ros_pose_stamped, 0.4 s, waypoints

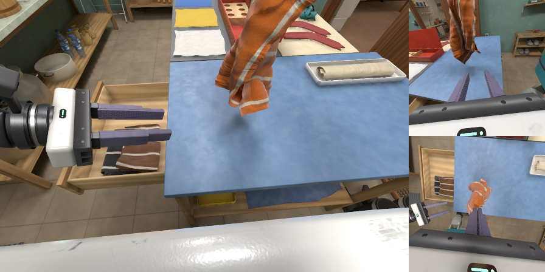R 432 -139 1212, 4 5 -100, -5 -100 -6, 2. L 360 64 978, 26 -87 -42, -96 -29 0, 46. Base. Head -5 56. Camera 141 -6 1249, 56 -5 -83, -9 -100 0
right_pose: {position: {x: 0.4323, y: -0.1386, z: 1.2125}, orientation: {x: -0.999, y: 0.026, z: -0.021, w: 0.028}}
right_gripper: {position: 0.0022}
left_pose: {position: {x: 0.3603, y: 0.0641, z: 0.9777}, orientation: {x: 0.675, y: -0.502, z: 0.433, w: 0.323}}
left_gripper: {position: 0.0464}
base: {forward: 0.0000, left: 0.0000, turn_left: 0.000}
head: {pan: -0.087, tilt: 0.977}

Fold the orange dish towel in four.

right_pose: {position: {x: 0.4343, y: -0.1387, z: 1.2125}, orientation: {x: -0.996, y: 0.081, z: -0.018, w: 0.031}}
right_gripper: {position: 0.0000}
left_pose: {position: {x: 0.3579, y: 0.0602, z: 0.9797}, orientation: {x: 0.674, y: -0.502, z: 0.435, w: 0.323}}
